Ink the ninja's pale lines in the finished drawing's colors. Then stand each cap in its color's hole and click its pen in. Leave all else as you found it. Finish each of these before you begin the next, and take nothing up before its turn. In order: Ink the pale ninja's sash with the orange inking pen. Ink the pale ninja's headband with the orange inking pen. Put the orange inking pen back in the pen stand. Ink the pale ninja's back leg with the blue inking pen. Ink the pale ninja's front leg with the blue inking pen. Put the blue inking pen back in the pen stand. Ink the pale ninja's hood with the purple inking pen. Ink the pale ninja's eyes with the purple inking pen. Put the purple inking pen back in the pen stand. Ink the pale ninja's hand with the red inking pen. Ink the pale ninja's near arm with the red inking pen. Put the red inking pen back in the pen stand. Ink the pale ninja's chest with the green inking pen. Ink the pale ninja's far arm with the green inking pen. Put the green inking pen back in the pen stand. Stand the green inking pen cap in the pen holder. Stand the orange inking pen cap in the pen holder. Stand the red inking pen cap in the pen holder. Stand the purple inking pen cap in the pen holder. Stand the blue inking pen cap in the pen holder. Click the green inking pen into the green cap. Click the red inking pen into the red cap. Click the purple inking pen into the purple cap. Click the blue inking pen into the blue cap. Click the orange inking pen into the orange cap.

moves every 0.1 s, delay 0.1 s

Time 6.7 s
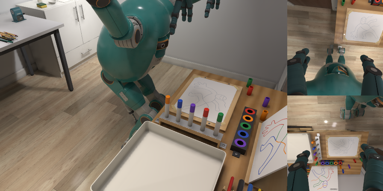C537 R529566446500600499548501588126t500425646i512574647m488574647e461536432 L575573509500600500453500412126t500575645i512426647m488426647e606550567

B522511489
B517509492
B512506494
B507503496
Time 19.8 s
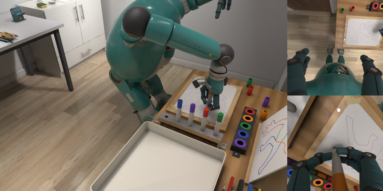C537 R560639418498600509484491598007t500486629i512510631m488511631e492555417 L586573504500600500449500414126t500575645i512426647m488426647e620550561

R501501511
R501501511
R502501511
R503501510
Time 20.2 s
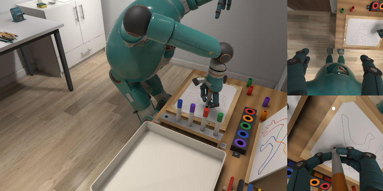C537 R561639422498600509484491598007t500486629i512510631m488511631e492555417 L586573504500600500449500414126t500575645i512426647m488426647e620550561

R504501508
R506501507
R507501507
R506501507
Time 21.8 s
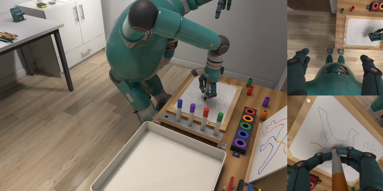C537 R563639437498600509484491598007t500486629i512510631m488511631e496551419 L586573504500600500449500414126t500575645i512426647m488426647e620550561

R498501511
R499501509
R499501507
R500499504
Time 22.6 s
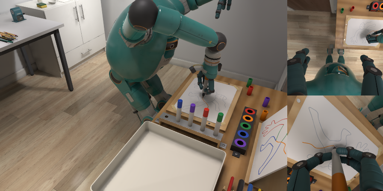C537 R562638442500600510484490598007t500486629i512510631m488511631e496550420 L586573504500600500449500414126t500575645i512426647m488426647e620550561

R524498504501500496500
R530498505502500496500e520504503
R532500505502500496500e520510500
R530502505501500496500e520513499
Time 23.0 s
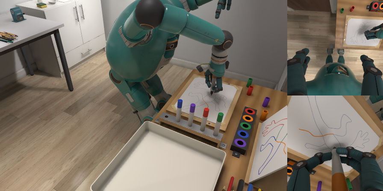C537 R573637444505599512484489598007t500486629i512510631m488511631e503550421 L586573504500600500449500414126t500575645i512426647m488426647e620550561

R527502504501500497500e518511500
R520502503501500497500e514509501
R514502502e508507500
R507501501
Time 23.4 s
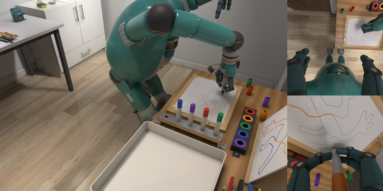C537 R584638446509599513483489598007t500486629i512510631m488511631e510555421 L586573504500600500449500414126t500575645i512426647m488426647e620550561

R502500501
hold
hold
R500502499
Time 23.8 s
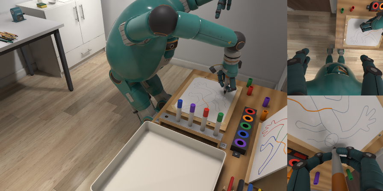C537 R586638446511599513483489598007t500486629i512510631m488511631e512556421 L586573504500600500449500414126t500575645i512426647m488426647e620550561

R500504499
R499504500
R499503500
R498501498
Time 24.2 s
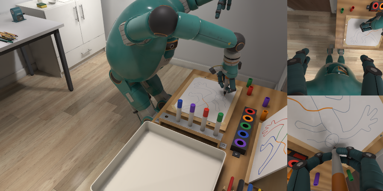C537 R586639446511599513483489598007t500486629i512510631m488511631e512556421 L586573504500600500449500414126t500575645i512426647m488426647e620550561

R497501496
R495501494
R494501491
R494501490
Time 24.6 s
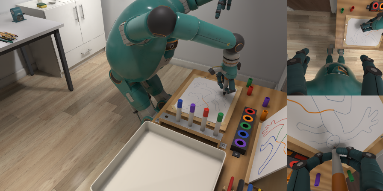C537 R585639445511598513483489598007t500486629i512510631m488511631e510557421 L586573504500600500449500414126t500575645i512426647m488426647e620550561

R494501490
R495501490
R496501489
R499501489
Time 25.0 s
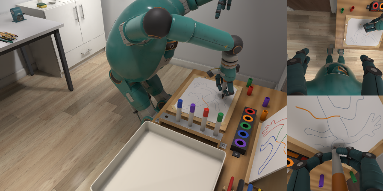C537 R583639441511598514483488598007t500486629i512510631m488511631e507557419 L586573504500600500449500414126t500575645i512426647m488426647e620550561

R501501489
R503501489
R504501489
R503501490
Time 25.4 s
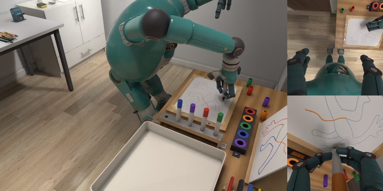C537 R582639437511598514483488598007t500486629i512510631m488511631e506558418 L586573504500600500449500414126t500575645i512426647m488426647e620550561

R501501491
R498501492
R496501493
R496501492
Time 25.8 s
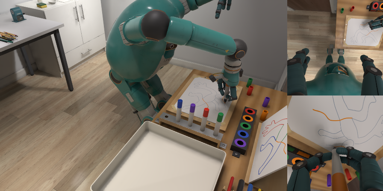C537 R583639432511598514483488598007t500486629i512510631m488511631e506559418 L586573504500600500449500414126t500575645i512426647m488426647e620550561

R497501491i500485490m500483488
R499501489
R500501489
R501501491
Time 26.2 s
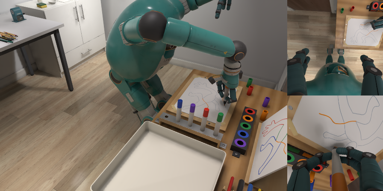C537 R581639429511598514483488598007t500486629i512510631m488511631e504559417 L586573504500600500449500414126t500575645i512426647m488426647e620550561

R501501493
hold
hold
hold
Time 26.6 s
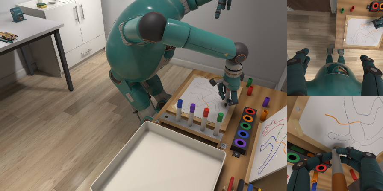C537 R581639426511598514483488598007t500486629i512510631m488511631e504560417 L586573504500600500449500414126t500575645i512426647m488426647e620550561

R501497499
R500491499
R495483500
R486479500499501501500
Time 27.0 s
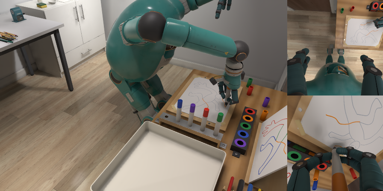C537 R581637425511599514483488598007t500486629i512510631m488511631e503559417 L587573504500600500449500414126t500575645i512426647m488426647e620550561

R471484499498501502500
R457492498498502503500
R451496497499502503500
R450496497499502503500
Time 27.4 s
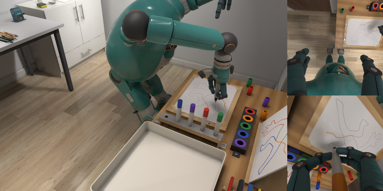C537 R566631425508599511486490599007t500486629i512510631m488511631e491558415 L586573504500600500449500414126t500575645i512426647m488426647e620550561

R451496498499502503500
R451496498498502504500
R450497497498502504500
R450497497499502504500
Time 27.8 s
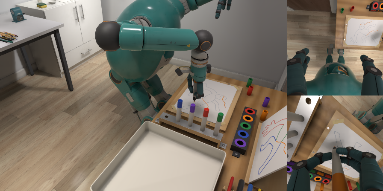C537 R544630424504600508489492599007t500486629i512510631m488511631e470565414 L586573504500600500449500414126t500575645i512426647m488426647e620550561

R451496497499502504500e458527506
R452496495498502504500e460524510
R460497486498502504500e467520510
R471497476499502503500e477516508
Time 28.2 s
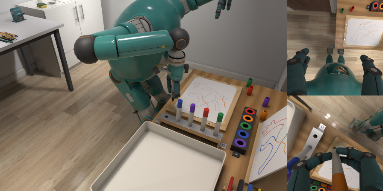C537 R523628422500600506493494600007t500486629i512510631m488511631e450577417 L586573504500600500449500414126t500575645i512426647m488426647e620550561

R486499467
R497502464
R502510474
R502519488
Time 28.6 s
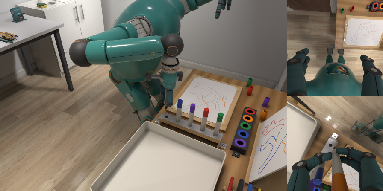C537 R517629408498600506494494600007t500486629i512510631m488511631e445581418 L586573504500600500449500414126t500575645i512426647m488426647e620550561

R501520496
R500517499
R500515500
R500513501
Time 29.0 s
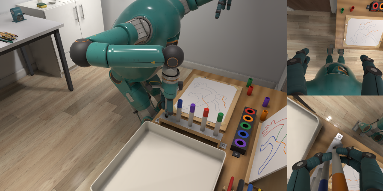C537 R518637406498600506494494600007t500486629i512510631m488511631e446581418 L586573504500600500449500414126t500575645i512426647m488426647e620550561

R500510500t500515491m500483487
R500508500
R500504500
hold
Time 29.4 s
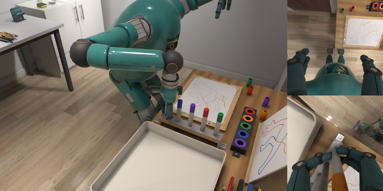C537 R518641406498600506494494600007t500486629i512510631m488511631e445581418 L586573504500600500449500414126t500575645i512426647m488426647e620550561

hold
Rt500508496i500492495m500491494
Rt500500499i500499500m500499500
Rt500498500i500502500m500502500
Rt500497500i500503500m500503500
Rt500496500i500504500m500504500
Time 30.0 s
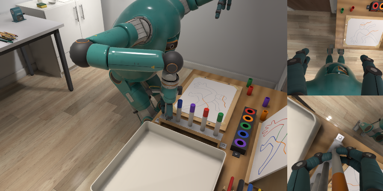C537 R518641407498600506494494600009t500485630i512511632m488511632e445581418 L586573504500600500449500414126t500575645i512426647m488426647e620550561

Rt500493500i500509499m500508499
Rt500496500i500507500
Ri500505499m500505499
Ri500502500
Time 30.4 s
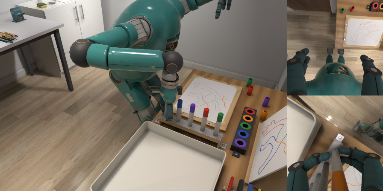C537 R518641407498600506494494600019t500480630i512516631m488517631e445581418 L586573504500600500449500414126t500575645i512426647m488426647e620550561

hold
hold
hold
hold
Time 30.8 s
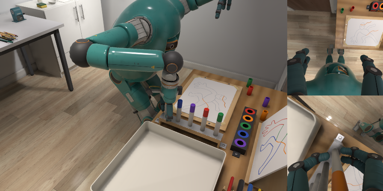C537 R518641407498600506494494600023t500479630i512519631m488520631e445581418 L586573504500600500449500414126t500575645i512426647m488426647e620550561

hold
R500497500
R500492500
R500483500
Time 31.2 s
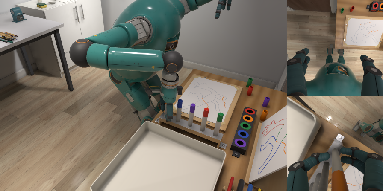C537 R518641407498600506494494600023t500479630i512519631m488520631e445581418 L586573504500600500449500414126t500575645i512426647m488426647e620550561

R500472500
R500464500
R500458500
R501454500
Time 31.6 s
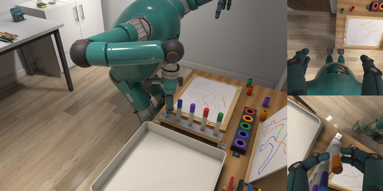C537 R517629407498600505494494600023t500479630i512519631m488520631e446581418 L586573504500600500449500414126t500575645i512426647m488426647e620550561

R501453500
R506458497500500500500
R516468491500500499500
R521480488
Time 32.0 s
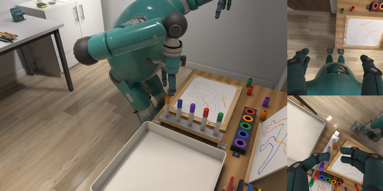C537 R518609406499600505494495600023t500479630i512519631m488520631e451578416 L586573504500600500449500414126t500575645i512426647m488426647e620550561

R520493489
R515499492
R508500495
R504501497
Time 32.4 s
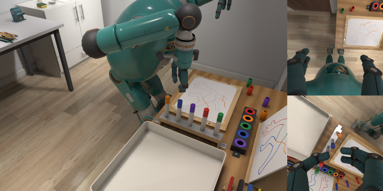C537 R527604401499600506494494600023t500479630i512519631m488520631e458571415 L587573504500600500449500414126t500575645i512426647m488426647e620550561

R503501499
R502500499
hold
hold
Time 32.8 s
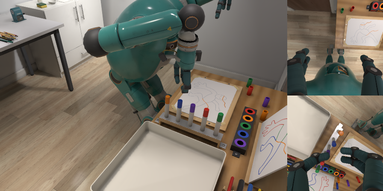C537 R528604401499600505494495600023t500479630i512519631m488520631e460570414 L586573504500600500449500414126t500575645i512426647m488426647e620550561

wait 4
R501501501
hold
R501501500500499500500
R502501500
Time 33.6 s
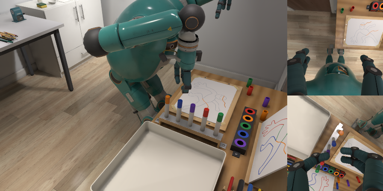C537 R528604401499600505494495600023t500479630i512519631m488520631e460570414 L586573504500600500449500414126t500575645i512426647m488426647e620550561

R502501501
R502501501500499500500
R503502501
R503502501500499501500
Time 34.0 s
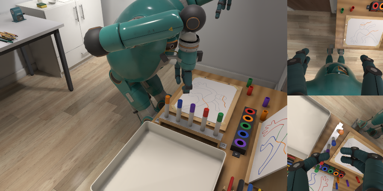C537 R529605401499600505492495600023t500479630i512519631m488520631e460570414 L586573504500600500449500414126t500575645i512426647m488426647e620550561

R503501501499499501500e504502497
R503501500
R504501500499499500500
R503501501
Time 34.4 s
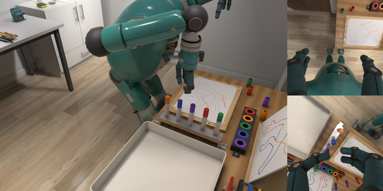C537 R530605401498600504491495600023t500479630i512519631m488520631e462570414 L586573504500600500449500414126t500575645i512426647m488426647e620549561

R503500501499499501500e503499499
R503500501e504500498
R504500500499499500500e505500498
R503500500499499501500e503499499
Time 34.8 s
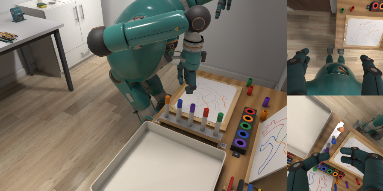C537 R531606401497600503490497599023t500479630i512519631m488520631e463569413 L586573504500600500449500414126t500575645i512426647m488426647e620549561

R502499500499499501500e503498500
R502499499e502497500
R502499499499500500500e502497500
R502498499498500500500e502497500
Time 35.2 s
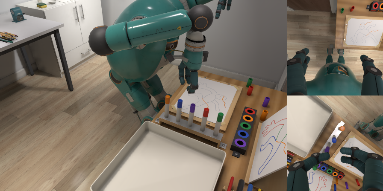C537 R533606401496600502489498599023t500479630i512519631m488520631e464568413 L586573504500600500449500414126t500575645i512426647m488426647e620550561

R501498499e502497500
R500497499499500501500e500496501
R500498498e501495501
R500498498499500500500e500497501
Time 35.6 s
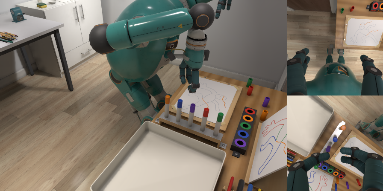C537 R533604401496600500489499599023t500479630i512519631m488520631e465567413 L586573504500600500449500414126t500575645i512426647m488426647e620550561

R499497498
R498498499499501500500
R498498499
R498498498500501500500e496484508
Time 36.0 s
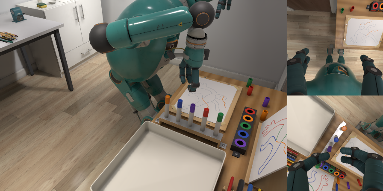C537 R533603400495600499489501599023t500479630i512519631m488520631e465567413 L586573504500600500449500414126t500575645i512426647m488426647e620550561

R497499498e493481507
R496497499e495497502
R497499500500501499500e497503499
R497498499e496501500
